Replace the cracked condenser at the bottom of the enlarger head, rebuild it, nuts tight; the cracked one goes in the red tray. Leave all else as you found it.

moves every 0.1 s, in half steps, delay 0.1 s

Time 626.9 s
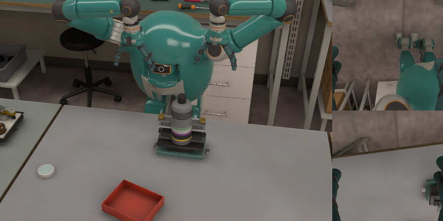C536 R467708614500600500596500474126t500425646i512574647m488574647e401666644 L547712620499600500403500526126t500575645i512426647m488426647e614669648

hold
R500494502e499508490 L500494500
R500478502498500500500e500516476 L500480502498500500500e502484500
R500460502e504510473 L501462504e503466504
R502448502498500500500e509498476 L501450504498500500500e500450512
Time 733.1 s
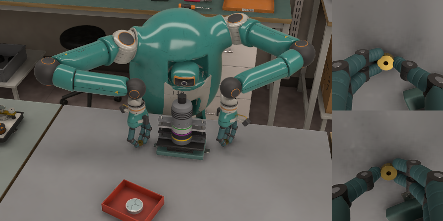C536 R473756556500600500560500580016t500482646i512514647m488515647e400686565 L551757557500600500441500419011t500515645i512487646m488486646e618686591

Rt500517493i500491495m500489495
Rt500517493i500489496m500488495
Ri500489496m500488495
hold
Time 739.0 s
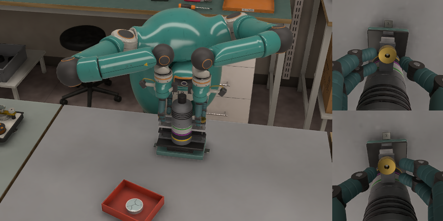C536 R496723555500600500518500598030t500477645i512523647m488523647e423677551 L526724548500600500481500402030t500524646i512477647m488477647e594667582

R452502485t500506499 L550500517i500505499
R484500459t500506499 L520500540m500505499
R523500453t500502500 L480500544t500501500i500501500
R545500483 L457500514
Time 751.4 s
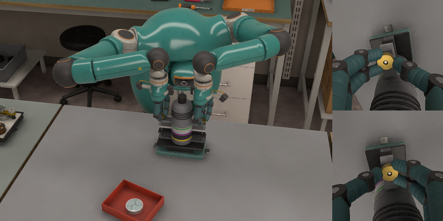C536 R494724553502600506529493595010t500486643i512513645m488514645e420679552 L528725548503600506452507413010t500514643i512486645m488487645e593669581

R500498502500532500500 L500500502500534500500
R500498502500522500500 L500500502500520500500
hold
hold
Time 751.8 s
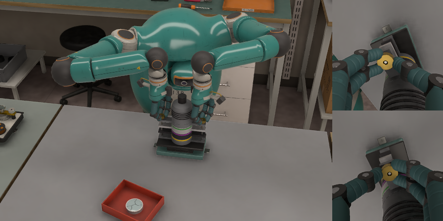C536 R494724553503600506547493588010t500486643i512513645m488514645e419679553 L528725548504600506436507423010t500514643i512486645m488487645e592670581

R502496504494500503500t500523488i500483492m500481491 L502498504492502505500t500476487i500519491m500517492
R503496506488496505500t500508497i500494498m500493498 L505496506489496509500t500492497i500507498m500506498
R503496506490470505500t500499500i500501500m500501500 L504496504493470507500t500501500i500499500m500499500
R502498504496442502500t500499500i500502500m500502500 L502498504498444502500t500501499i500498500m500498500
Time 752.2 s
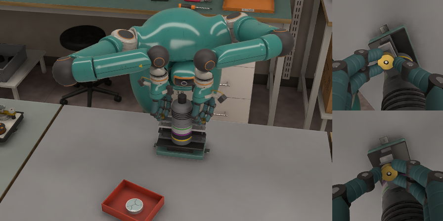C536 R494724553501600501543499590012t500484644i512513645m488514645e420678552 L528724548500600501439501421012t500516644i512486645m488487645e596670582

R500498502498430500500t500499499i500504500m500504500 L500500502500430500500t500502499i500496500m500497500
R500500500500428500500t500499499i500504500m500504500 L500500500500428498500t500502499i500495500m500496500
R502500500500428500500e502506498 L500500500500428498500
R502500500502432500500t500500499 L500500500502434500500
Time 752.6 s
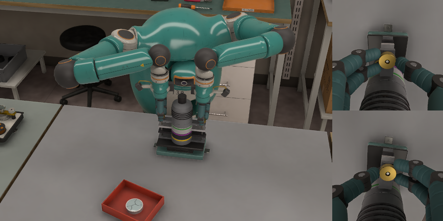C536 R494724554500600500493500600020t500481644i512517645m488518645e421680551 L529724549500600500486500401020t500519644i512482645m488483645e596668583

R500500500506458501500 L500500500508460501500
R500502500512486503500 L500502498514486503500
R500502498510498503500 L500502498510498501500
L500500500504500500500
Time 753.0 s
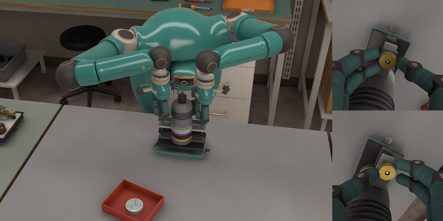C536 R494724554498600506468494595021t500480643i512518645m488519645e422681551 L529725549499600506511506401022t500520644i512480645m488482645e595667583

Ri500501500m500501500
Rt500498502i500503501m500502501
Rm500503501
R500500500t500498501
Rt500506501i500494501m500493501 Lt500504502i500506501m500505501
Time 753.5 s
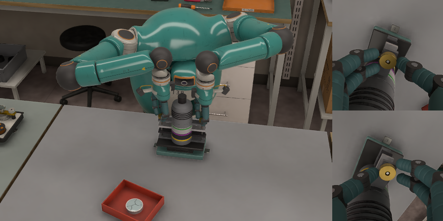C536 R494724554498600507468493595025t500479645i512520646m488521646e422681550 L529725549499600507511507401022t500520644i512480645m488482645e595668582

R500500498t500502500i500499500m500498500 L502500500t500500501i500500501m500500501
R500500498500502500500t500514495i500490497m500489496 L502500498500502500500t500488496i500509497m500508497
Rt500525487i500482492m500481491 Lt500473488i500518492m500518492
R500500500t500532481i500475488m500475488 Lt500500501i500503501m500503501
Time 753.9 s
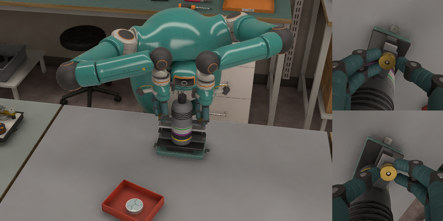C536 R494724553498600507469493595014t500484644i512515645m488515645e422681550 L529725548499600507511507401014t500517643i512485645m488485645e595668582

Ri500479490 L500498502500502500500t500496500i500503500m500503500
R500498502500510500500t500530482i500478490m500476489 L500498502500510500500t500483493i500514495m500513495
R498498502500524500500m500477489 L500502500500522500500t500470482i500523488m500523488
R498498502500532500500 L498502500500532500500t500470482i500523488m500523488
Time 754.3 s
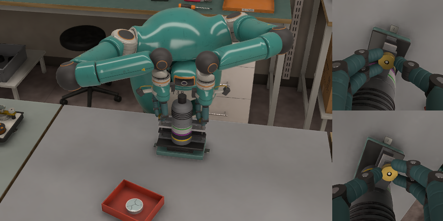C536 R494724553498600507474493596010t500486643i512512644m488513645e422682550 L529724548500600507505507400012t500516644i512486646m488487645e595668582

R498498502500534502500 L498500502500536500500t500469482i500525488m500525488
R498498502500536502500 L498500502498536500500t500470483i500525488
R500498502500536500500 L500500502498536502500
R500498502500530500500 L500500502500530502500
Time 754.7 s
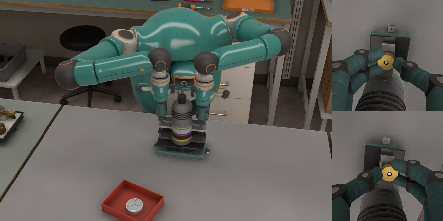C536 R494724553500600507500493600010t500486643i512512645m488514645e421681551 L529725548501600507479507402010t500514643i512487645m488488645e594669582

R500498502500522500500 L500500502500520500500
R500498502500516500500 L500500502500514500500
R500498502500512500500 L500500502500512500500
R500498502500510500500 L500500502500512500500
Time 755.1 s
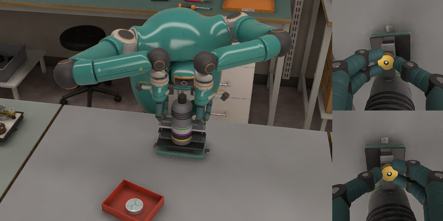C536 R494724553501600507515493599010t500486643i512512645m488513645e421680552 L529725548502600507465507407010t500515643i512487645m488488645e594670581

R500498502500512500500 L500500502500512500500
R500498502500518500500e494488505 L500500502500516500500
R500498502500526500500 L500500502498526500500
R500498502500532500500 L500500502498534500500
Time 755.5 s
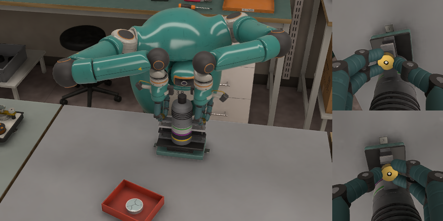C536 R494724553502600507526493596010t500486643i512512645m488513645e420679552 L528725548503600507454507411010t500515643i512487645m488488645e593670581

R500498502500536500500 L500500502500536500500
R500498502500528500500 L500500502500526500500
L500500502500512500500
hold
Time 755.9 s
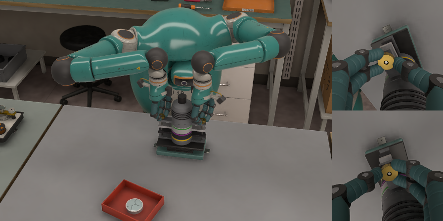C536 R494724553503600506546493588010t500486643i512512645m488513645e419678553 L528725548504600506437507423010t500515643i512487645m488488645e593671581

hold
hold
hold
hold
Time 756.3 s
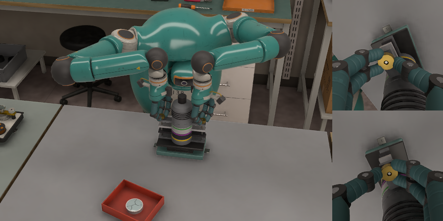C536 R494724553503600506546493588010t500486643i512512645m488513645e419678553 L528725548505600506436507423010t500515643i512487645m488488645e593671581

hold
hold
hold
hold
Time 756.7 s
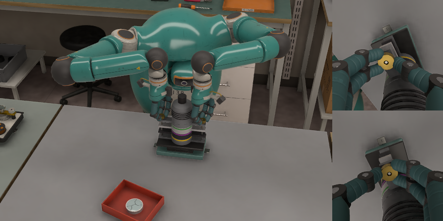C536 R494724553503600506546493588010t500486643i512512645m488513645e419678553 L528725548505600506436507423010t500515643i512487645m488488645e593671581

hold
hold
hold
hold
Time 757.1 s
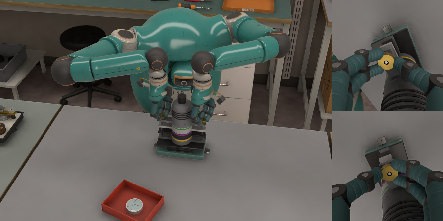C536 R494724553503600506546493588010t500486643i512512645m488513645e419678553 L528725548505600506436507423010t500515643i512487645m488488645e593671581

hold
hold
hold
R500498502500502500500
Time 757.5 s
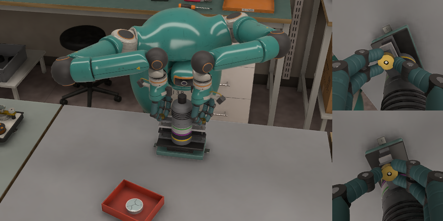C536 R494724553503600506546493588010t500486643i512512645m488513645e419678553 L528725548505600506436507423010t500515643i512487645m488488645e593671581

hold
hold
hold
hold
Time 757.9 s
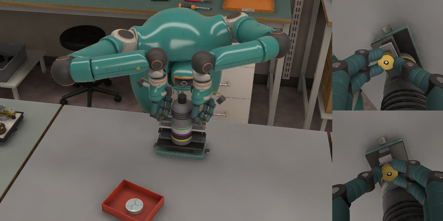C536 R494724553503600506547493588010t500486643i512512645m488513645e418678553 L528725548505600506436507423010t500515643i512487645m488488645e593671581

hold
Rt500529483i500478489
hold
hold
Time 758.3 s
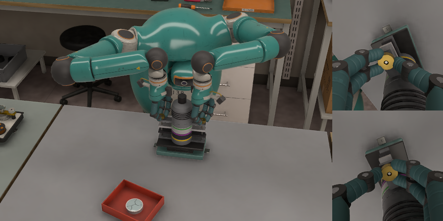C536 R494724553503600506547493588010t500486643i512512645m488513645e418678553 L528725548505600506436507423010t500515643i512487645m488488645e593671581

hold
hold
hold
hold
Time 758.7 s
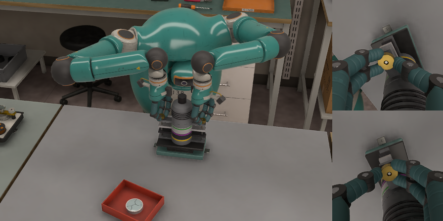C536 R494724553503600506547493588010t500486643i512512645m488513645e418678553 L528725548505600506436507423010t500515643i512487645m488488645e593671581

hold
hold
hold
hold
hold
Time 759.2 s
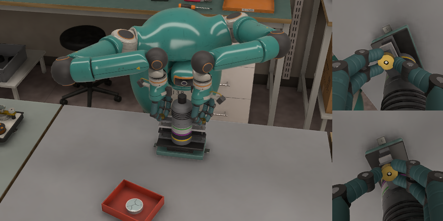C536 R494724553503600506547493588010t500486643i512512645m488513645e418678553 L528725548505600506436507423010t500515643i512487645m488488645e593671581

hold
hold
hold
hold
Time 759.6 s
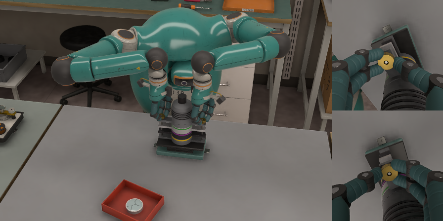C536 R494724553503600506547493588010t500486643i512512645m488513645e418678553 L528725548505600506436507423010t500515643i512487645m488488645e593671581

hold
hold
hold
hold
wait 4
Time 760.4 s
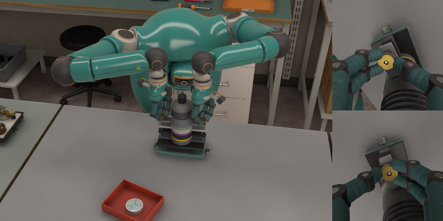C536 R494724553503600506547493588010t500486643i512512645m488513645e418678553 L528725548505600506436507423010t500515643i512487645m488488645e593671581

hold
hold
hold
hold
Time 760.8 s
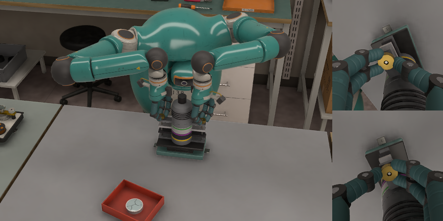C536 R494724553503600506547493588010t500486643i512512645m488513645e418678553 L528725548505600506436507423010t500515643i512487645m488488645e593671581

hold
hold
hold
hold
R502496502492500503500t500517492i500487494m500487495 L502498504492502505500t500482492i500514494m500514494
